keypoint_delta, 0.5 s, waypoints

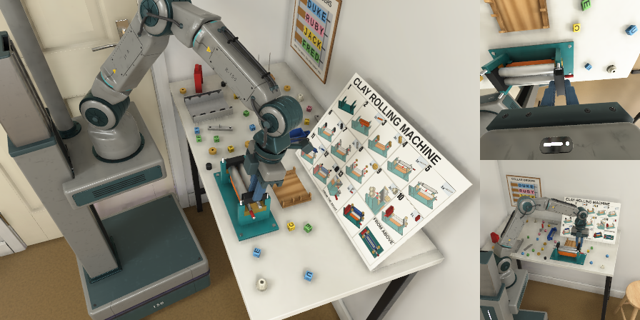R 37 669 546, -19 98 -7, 32 0 -95, 18. Camera 796, 0 72 70, 100 0 0

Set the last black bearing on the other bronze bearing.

R500511500508501483496501517
